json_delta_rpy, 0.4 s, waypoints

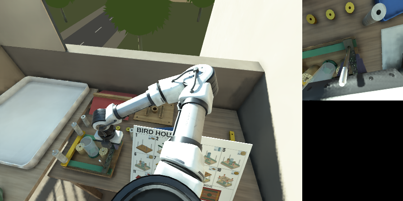R 535 213 70, 1 0 -100, -10 -99 0, 21. Base. Camera 250 7 717, 68 6 -73, 9 -100 0

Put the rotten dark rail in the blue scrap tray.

{"arm": {"position": {"x": 6.2, "y": -19.0, "z": 160.0}, "rotation": {"roll": 0.1, "pitch": 0.4, "yaw": -4.8}, "grip": 0.00}, "base": {"forward": 0.1, "left": 0.0, "turn_left": 0.0}}
